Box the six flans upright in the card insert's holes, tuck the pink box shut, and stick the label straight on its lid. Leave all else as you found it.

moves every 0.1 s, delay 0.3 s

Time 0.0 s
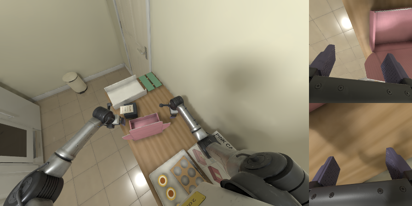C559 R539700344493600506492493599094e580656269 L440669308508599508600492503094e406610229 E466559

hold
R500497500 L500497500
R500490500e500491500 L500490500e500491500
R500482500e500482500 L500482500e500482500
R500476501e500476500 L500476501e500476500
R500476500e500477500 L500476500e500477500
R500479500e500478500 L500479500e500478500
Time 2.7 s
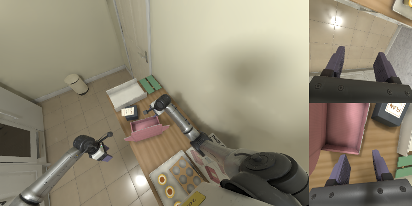C560 R494675332463593505436471571046e566657274 L427679260535591478552461424060e385612200 E466559

R464468468508477511500 L504490443505526478500
R466468466508477511500 L505488446505524478500
R467468464509477512500 L505487453505521480500
R470468462509477512500 L504489464504516484500
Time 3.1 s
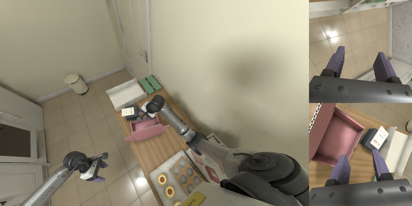C560 R478661320449586500423454544046e560657275 L427676236547581465507457410060e381609183 E466559

R473468460510477513500 L503493477503510489500
R475468458510477513500 L501496490
R478469456510477513500
R481470453511477514500
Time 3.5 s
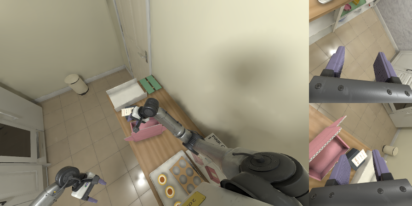C560 R465648305437577492423438511046e555656275 L429672219556570457472467410060e379606169 E466559

R485471451511477515500 L500501500500500500500
R488472450511477516500 L500501500
R491474450511478516500
R494476450511479516500
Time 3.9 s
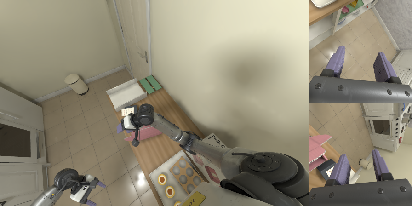C560 R456635287427566481438425477046e550656275 L429671217557569456470468410060e379605167 E466559

R497479456510481514500
R498483466508485511500
R499489479505490507500
R500495490
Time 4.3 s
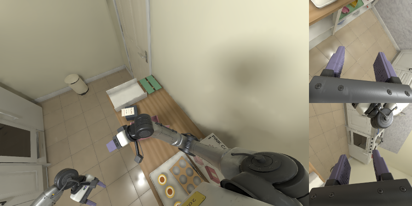C560 R452625266422553467467421449046e548656273 L429671217557569456470468410060e379605167 E466559

R500499497500499501500
hold
hold
E507502
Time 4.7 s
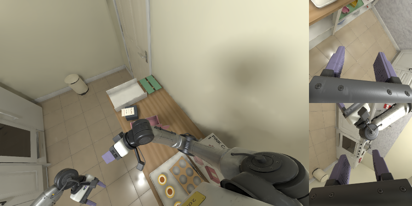C560 R452621258422549461480422441046e546656273 L429671217557569456470468410060e379605167 E466559

E529508
E562517
E593526
E609531
E604529
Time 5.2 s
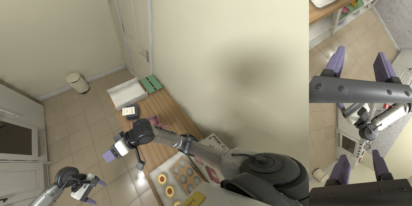C560 R452621259421549462480422441046e546656272 L429671218557569455469468411060e378605169 E468560

E578522
hold
hold
hold
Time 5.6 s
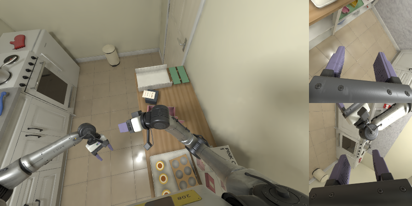C566 R470618277413549491461422452046e563653258 L434668247538569439440468427060e370602217 E491566

hold
hold
hold
hold
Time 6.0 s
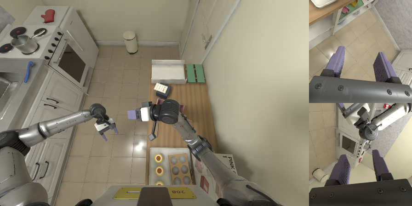C569 R472616280413549509452422461046e559651242 L431666257525569432427468440060e362600241 E500569

B501500498
B503500494
B506500486
B509500478
B513500470
B517500464
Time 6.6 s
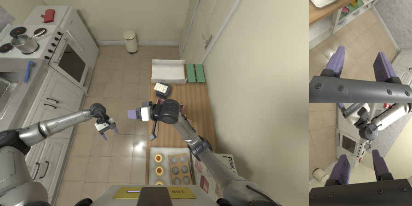C569 R472616280413549509452422461046e560651242 L431666258525569432426468441060e362600242 E500569

B521501457
B524502450
B527502443
B531504437
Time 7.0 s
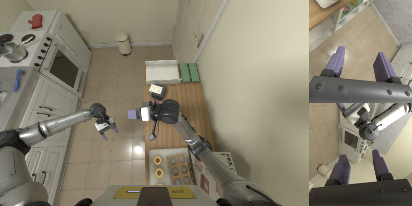C569 R476619285413549511451422462046e562654245 L434669263523569432425468442060e365603249 E500569

B535506432
B538509428
B539511424
B541514420
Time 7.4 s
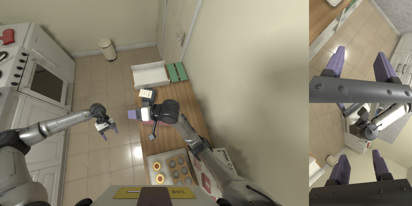C570 R475623286414549512450422462046e561657245 L434673264523569431424468443060e364607251 E500569

B543517416
B544521414
R500500500 B544524412
B543527412
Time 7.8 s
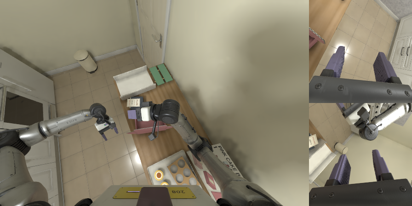C569 R475618285414549513450422463046e560653243 L433669264522569431424468444060e363603252 E500569

B542530411
B539533412
B536534413
B533535415
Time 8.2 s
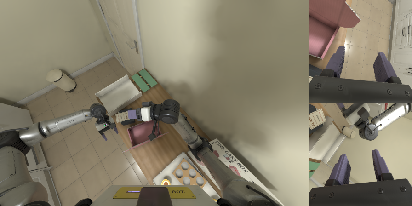C569 R477618284414549513450422463046e563653243 L435668264522569431424468444060e365602251 E500569

B530536417
B526536419
B522535423
B519533428
